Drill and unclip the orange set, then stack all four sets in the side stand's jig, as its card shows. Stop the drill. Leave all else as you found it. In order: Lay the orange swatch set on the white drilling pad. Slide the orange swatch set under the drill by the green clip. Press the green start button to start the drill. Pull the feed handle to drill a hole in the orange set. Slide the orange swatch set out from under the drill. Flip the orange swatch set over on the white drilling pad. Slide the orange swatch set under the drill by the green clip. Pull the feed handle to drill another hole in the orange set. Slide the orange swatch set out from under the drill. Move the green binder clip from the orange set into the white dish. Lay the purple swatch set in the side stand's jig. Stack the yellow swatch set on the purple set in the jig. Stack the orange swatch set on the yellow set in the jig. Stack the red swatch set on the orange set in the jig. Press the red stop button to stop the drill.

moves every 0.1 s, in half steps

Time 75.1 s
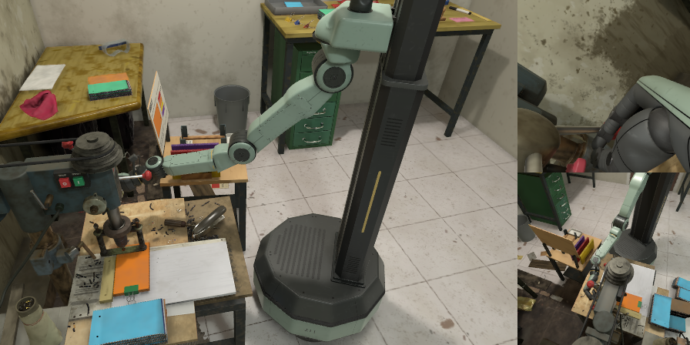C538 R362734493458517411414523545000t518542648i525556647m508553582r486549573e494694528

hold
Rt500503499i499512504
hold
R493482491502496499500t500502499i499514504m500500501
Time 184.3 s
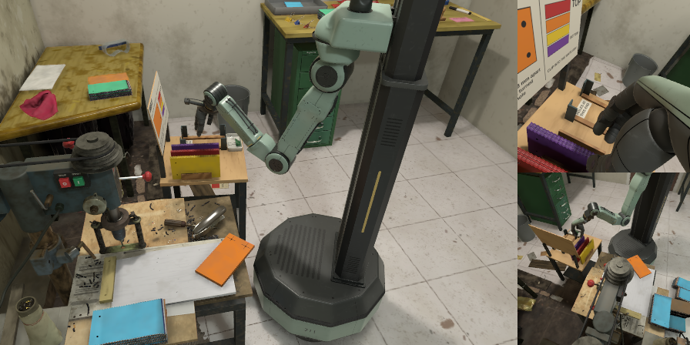C538 R446718594476597494489504599027t519533649i531579650m508579650r487548580e530714540

hold
R488522507499498488500
R475546514497498477500
R468562517496498472500
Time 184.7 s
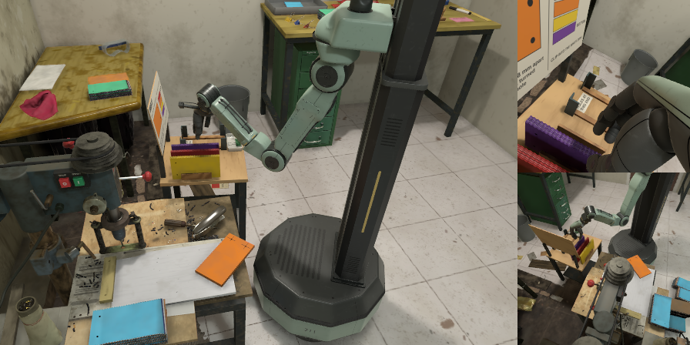C538 R443725596488599492488507599027t519533649i531579650m508579650r487548580e527712541

R466570519497498470500
R478560514498498478500
R489546509500498490500
R497536502
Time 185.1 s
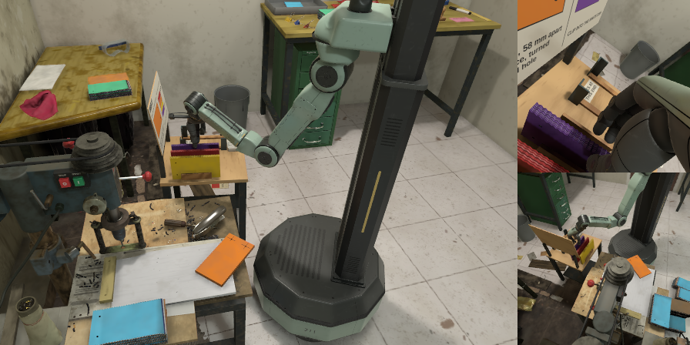C538 R439738599502599489488511599027t520533649i531579650m508579650r487548580e520709544

R500528500
R502516499
R500504500
hold
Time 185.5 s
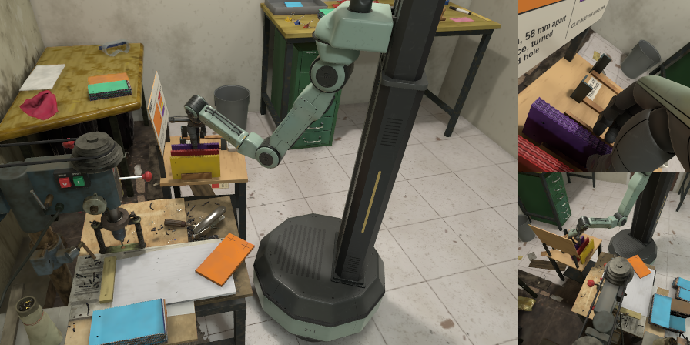C538 R439741599501599490488510599027t520533649i531579650m508579650r487548580e521710543

hold
hold
hold
R500500497t500502500i500499500m500499500
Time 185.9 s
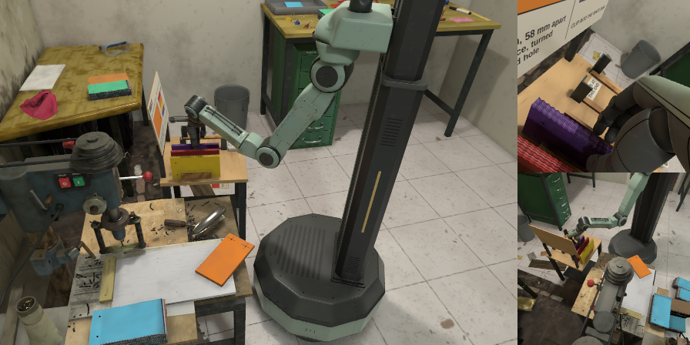C538 R439741599501599490488510599027t520533649i531579650m508579650r487548580e521710543

R501500494t500505500i500495500m500495500
R501500494t500505500
Rt500505500i500495500m500495500
Rt500505500i500495500m500495500
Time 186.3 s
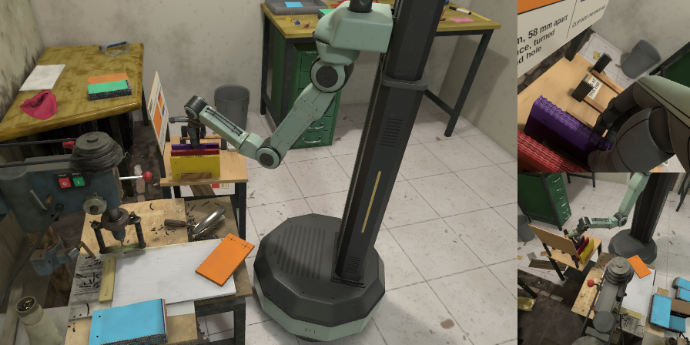C538 R440741598501599490488510599015t520539649i531573650m508573650r487548580e521710543

Rt500505500i500495500m500495500
Rt500505500i500495500m500495500
Rt500506498i499498499m500498499
Rt501517494i498493497m499493496r500500497
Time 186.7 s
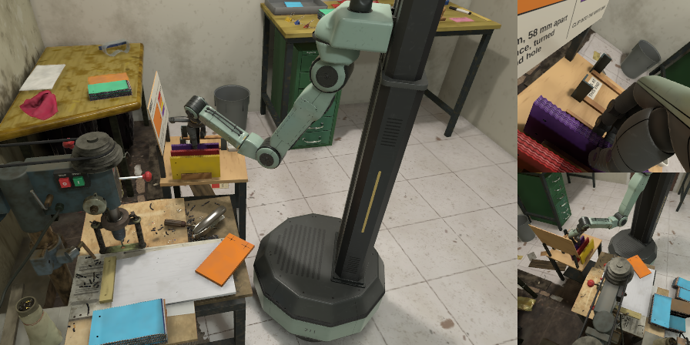C538 R440741598501599490488510599010t520541649i531570650m508570650r487548580e521710543

Rt503528489i498488495m499489494r500500496
Rt503529488i498486494m499486493
Ri498485494m499486493r500500497
Rr500500497
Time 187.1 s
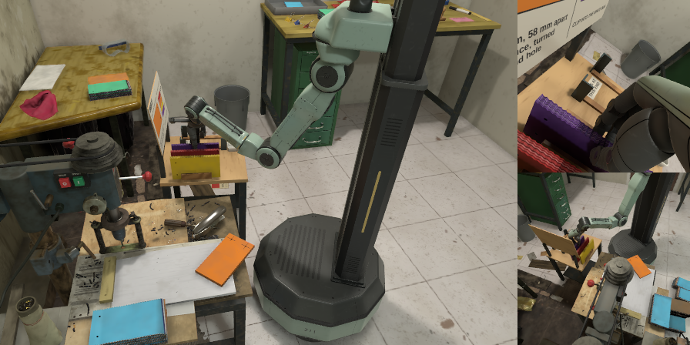C538 R440741598501599490488510599007t520543648i531570649m508570649r487548575e521710543

Rr500500497
Rr500501497
Rr500501497
R502490499t503526490i497487495m500487494r500501497
